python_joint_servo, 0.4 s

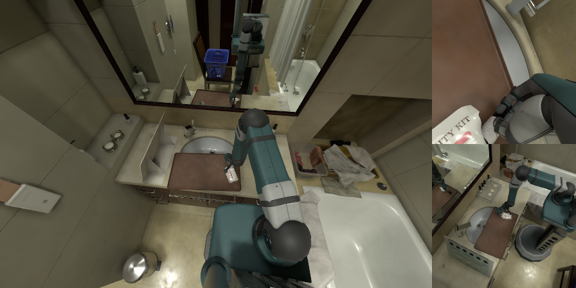R joints -18 68 111 -30 -20, 503 150 820, 1 -21 -98, 82 56 -11, 3, tips 17 44 119, 22 69 126, 5 56 120. Torso joints 814. Base. Head 8 55. Camera 9 183 1755, 57 8 -82, 14 -99 0
arm.servo_j([-0.319, 1.181, 1.931, -0.531, -0.346])
arm.gripper.move(0.003)
arm.move_thumb(0.017, 0.044, 0.119)
arm.move_index(0.022, 0.069, 0.126)
arm.move_middle(0.005, 0.056, 0.120)
torso.move(0.814)
base.move(0.000, 0.000, 0.000)
head.move(0.140, 0.959)

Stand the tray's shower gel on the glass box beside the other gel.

arm.servo_j([-0.317, 1.204, 1.914, -0.520, -0.346])
arm.gripper.move(0.041)
arm.move_thumb(0.014, 0.015, 0.126)
arm.move_index(0.021, 0.063, 0.124)
arm.move_middle(0.003, 0.082, 0.129)
torso.move(0.813)
head.move(0.140, 0.957)
